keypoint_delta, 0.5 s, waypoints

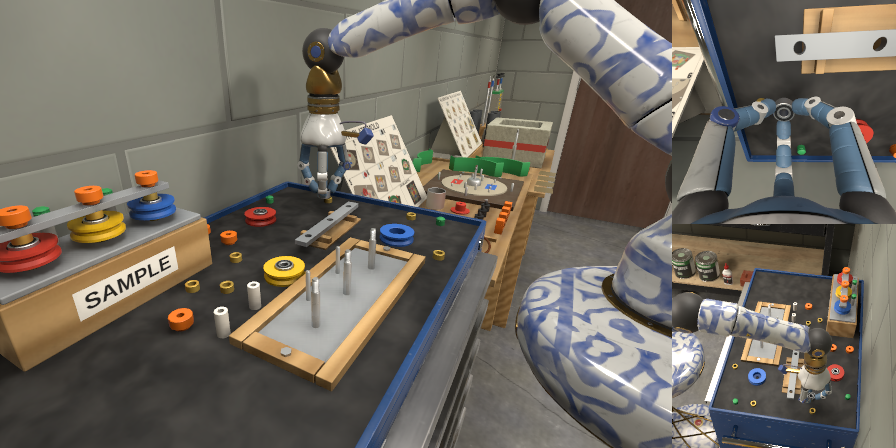R -23 252 743, -1 100 1, -86 0 -50, 20, tips 0 -19 147, 17 9 146, -14 8 146. Base. Camera 295, 0 41 91, 100 -1 0

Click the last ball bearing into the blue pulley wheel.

R597481390489500490514500505t500505497i494496497m506497497 B500500500
